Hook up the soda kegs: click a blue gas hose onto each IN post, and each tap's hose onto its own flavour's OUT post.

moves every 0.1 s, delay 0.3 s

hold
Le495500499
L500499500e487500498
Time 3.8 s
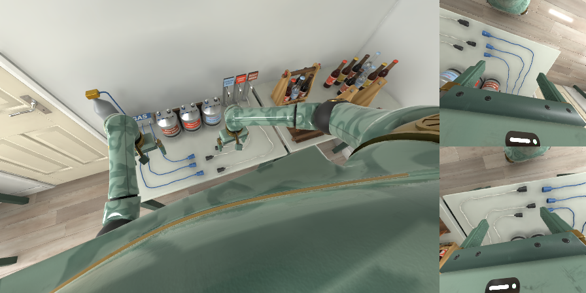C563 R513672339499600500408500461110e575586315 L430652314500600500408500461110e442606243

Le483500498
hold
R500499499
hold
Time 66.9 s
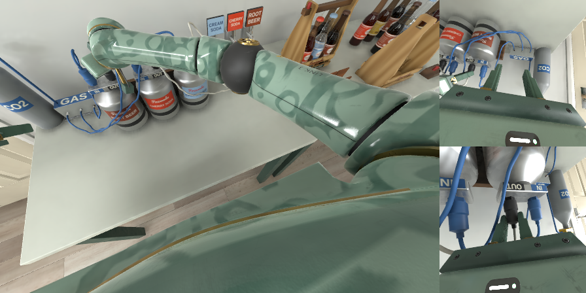C563 R406586364437560549439500421022e510552319 L378583303486571569402500480045e373568199

R501508501498500497500
R501503500498500498500
R501498500
hold
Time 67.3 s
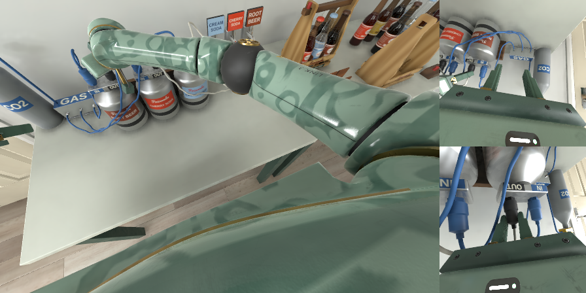C563 R407585364437561549439500421022e511552319 L379583303486572568402500480045e374568199

hold
hold
R501497500
R501498500500500500507
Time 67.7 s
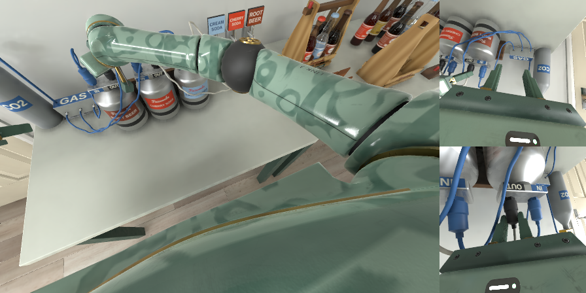C563 R407585364438562548439500421022e512552318 L379583303486572568402500480045e374568198

hold
R501499500500501500515
hold
R502499498
R507493494500500499500
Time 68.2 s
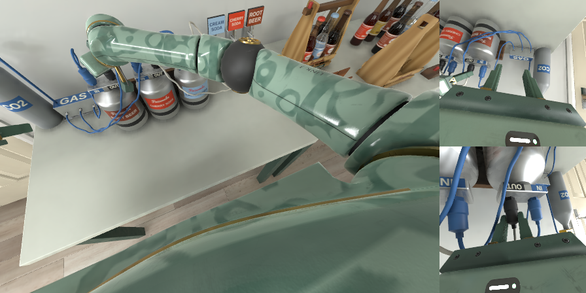C563 R407585364438562547439500421035e511552318 L379583303486572568402500480045e374568198

R514487490499500498506e515494511
R523483484498500497500
R531484479497499497500
R538489475497499497500
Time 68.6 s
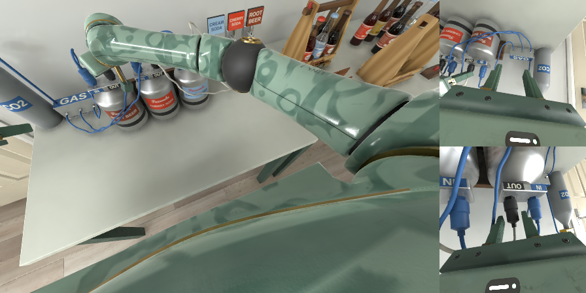C563 R409583362439563548439500421043e515551321 L379583303486572568402500480045e374568198

R543493474498500497500
R545494475
R545494476498500498503e538497512
R544494478498500498500
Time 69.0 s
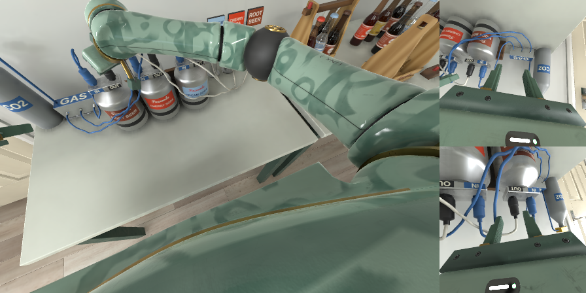C563 R423577353441567545439500421043e529551328 L379583303486572568402500480045e374568198

R540494481
R530496485499500498500
R519498490
R509499495499500499500
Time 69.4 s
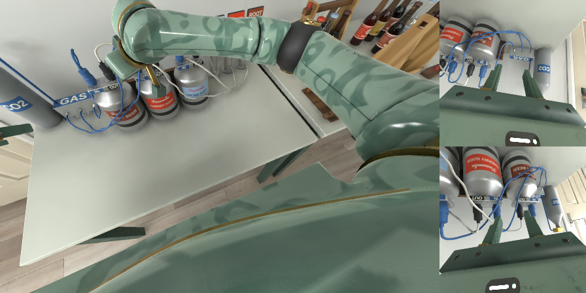C563 R441575344442568545439500421046e545550332 L379583303486572568402500480045e374568198

hold
hold
hold
hold
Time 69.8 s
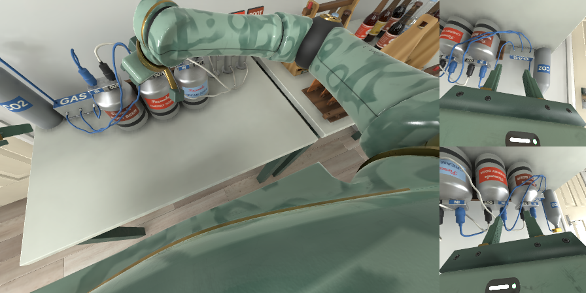C563 R448574340443569544439500421046e549549332 L379583303486572568402500480045e374568198

hold
hold
hold
hold
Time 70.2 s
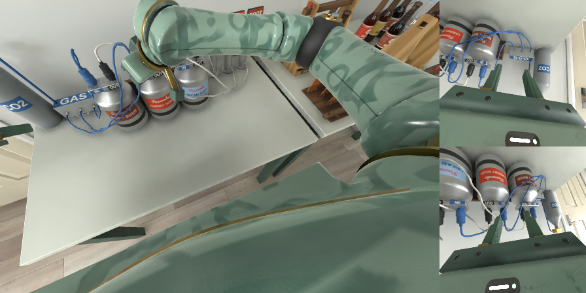C563 R448574340443570544439500421046e549549332 L379583303486572568402500480045e374568198

hold
hold
hold
hold
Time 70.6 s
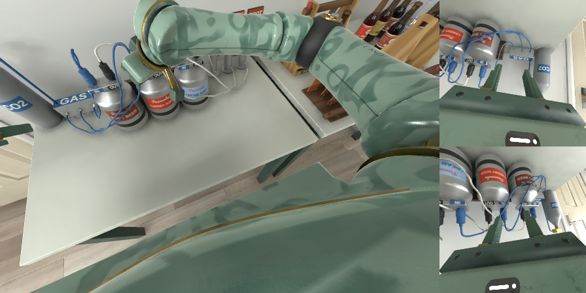C563 R448574340443570544439500421046e549549332 L379583303486572568402500480045e374568198

done
